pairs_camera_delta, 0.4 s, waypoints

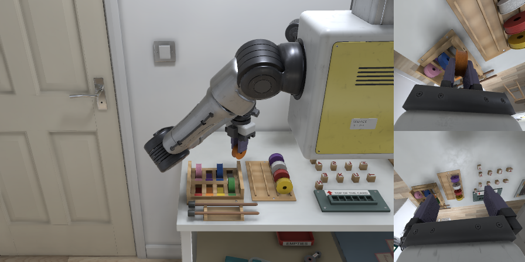R 344 -190 1350, 1 87 49, 100 -1 -1, 94. L 150 55 1309, 2 87 49, 65 36 -67, 20. Base. Camera 824, -1 -87 -49

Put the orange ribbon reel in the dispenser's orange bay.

R: position x=+0 y=+0 z=+0 | L: position x=-77 y=+36 z=-56 rotation rx=-0.5 ry=-23.2 rz=-13.0 grip=-8 | base forward=+0 left=+0 turn_left=+0.0
